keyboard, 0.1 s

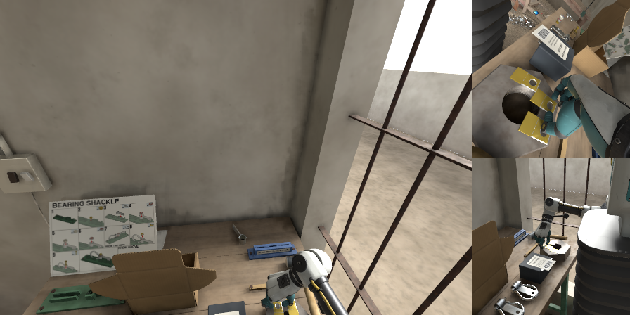R 135 742 333, 0 100 0, -100 0 -9, 15, tips 17 25 107, 18 67 108, 6 44 69, -10 40 61, -21 40 55. Base. Camera 789, 0 47 88, 100 0 0

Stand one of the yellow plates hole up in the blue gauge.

> r1 x15
